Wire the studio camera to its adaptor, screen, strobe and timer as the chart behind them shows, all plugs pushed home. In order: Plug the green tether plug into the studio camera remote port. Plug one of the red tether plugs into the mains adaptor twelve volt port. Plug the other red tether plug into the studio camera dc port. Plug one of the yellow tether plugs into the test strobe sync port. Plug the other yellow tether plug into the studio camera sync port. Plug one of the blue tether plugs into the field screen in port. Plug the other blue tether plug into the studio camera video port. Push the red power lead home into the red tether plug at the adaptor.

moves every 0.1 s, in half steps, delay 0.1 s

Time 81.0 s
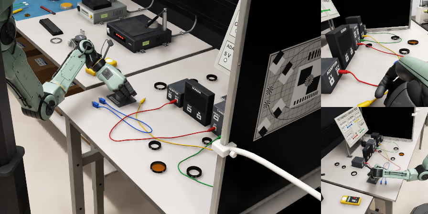C533 R483764675558577528544500410016t524532629i523580631m508553590r487548580e402739606

Rm499499500
hold
R501500498t498501499
R508496498
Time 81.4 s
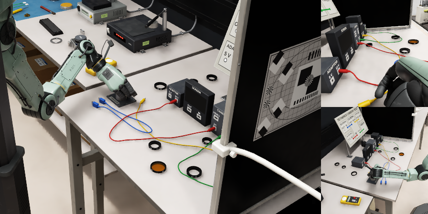C533 R483764675558577528544500410016t523531629i523580631m508552589r487548580e402739607

R516490497500498500500t498501499
R528484496500492500500
R537482491500484500500
R542488481500470500500t501500501
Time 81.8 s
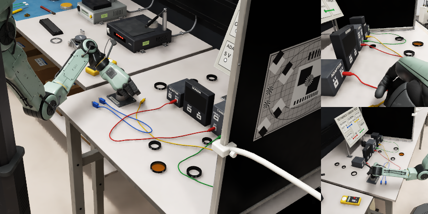C533 R487762675556577531548500412015t521532628i523580631m507552589r487548580e403739606

R542496475500460500500
R535502477500454500500
R523504485498452501500
R510508493496454501500
